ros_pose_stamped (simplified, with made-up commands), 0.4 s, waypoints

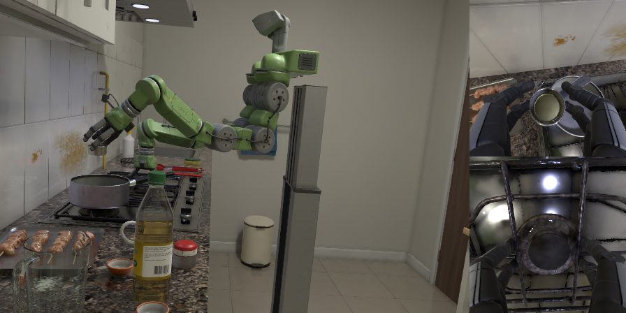R 557 55 24, 2 0 -100, 100 0 2, 98, tips 19 -57 147, 18 57 148, -18 57 148, -18 -56 148. L 663 433 261, 69 -13 -71, -18 -98 0, 41, tips 18 29 146, 18 -29 147, -18 -33 147, -18 33 147. Base. Camera 296 1785 441, -6 -99 -14, -100 5 8
right_pose: {position: {x: 0.5566, y: 0.0554, z: 0.0241}, orientation: {x: 0.708, y: 0.706, z: 0.006, w: 0.006}}
right_gripper: {position: 0.0978}
right_thumb: {thumb_x: 0.0186, thumb_y: -0.0570, thumb_z: 0.1473}
right_index: {index_x: 0.0184, index_y: 0.0567, index_z: 0.1479}
right_middle: {middle_x: -0.0184, middle_y: 0.0573, middle_z: 0.1478}
right_ring: {ring_x: -0.0184, ring_y: -0.0562, ring_z: 0.1479}
left_pose: {position: {x: 0.6627, y: 0.4325, z: 0.2610}, orientation: {x: 0.921, y: -0.081, z: 0.379, w: 0.035}}
left_gripper: {position: 0.0414}
left_thumb: {thumb_x: 0.0184, thumb_y: 0.0288, thumb_z: 0.1464}
left_index: {index_x: 0.0184, index_y: -0.0286, index_z: 0.1467}
left_middle: {middle_x: -0.0184, middle_y: -0.0331, middle_z: 0.1469}
left_ring: {ring_x: -0.0184, ring_y: 0.0326, ring_z: 0.1468}
base: {forward: 0.0000, left: 0.0000, turn_left: 0.000}

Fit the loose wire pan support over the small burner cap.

right_pose: {position: {x: 0.5562, y: 0.0554, z: 0.0236}, orientation: {x: 0.708, y: 0.706, z: 0.003, w: 0.007}}
right_gripper: {position: 0.1068}
right_thumb: {thumb_x: 0.0187, thumb_y: -0.0628, thumb_z: 0.1473}
right_index: {index_x: 0.0184, index_y: 0.0601, index_z: 0.1470}
right_middle: {middle_x: -0.0184, middle_y: 0.0607, middle_z: 0.1469}
right_ring: {ring_x: -0.0184, ring_y: -0.0605, ring_z: 0.1470}
left_pose: {position: {x: 0.6631, y: 0.4322, z: 0.2618}, orientation: {x: 0.921, y: -0.085, z: 0.378, w: 0.034}}
left_thumb: {thumb_x: 0.0184, thumb_y: 0.0287, thumb_z: 0.1461}
left_index: {index_x: 0.0184, index_y: -0.0291, index_z: 0.1460}
left_middle: {middle_x: -0.0184, middle_y: 0.0079, middle_z: 0.1309}
left_ring: {ring_x: -0.0184, ring_y: -0.0074, ring_z: 0.1308}
base: {forward: 0.0002, left: 0.0000, turn_left: 0.000}
